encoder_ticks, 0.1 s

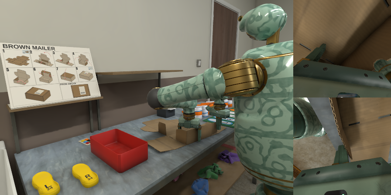R joints 74 43 -86 119 101 -106 19, 397 -166 46, -1 -1 -100, 100 1 -1, 0. L joints 82 22 -98 99 98 -89 44, 440 45 17, 0 -6 -100, -89 -46 3, 99. Torso joints 285. Base. Camera -213 759 422, 83 -54 -17, -55 -84 -2
2892,2542,1068,3405,3200,840,2260,0,2987,2294,928,3172,3168,1037,2544,99,285,0,0,2048

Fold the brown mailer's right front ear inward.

2874,2505,1114,3297,3206,849,2175,0,2971,2296,934,3150,3173,1051,2509,100,286,0,0,2048
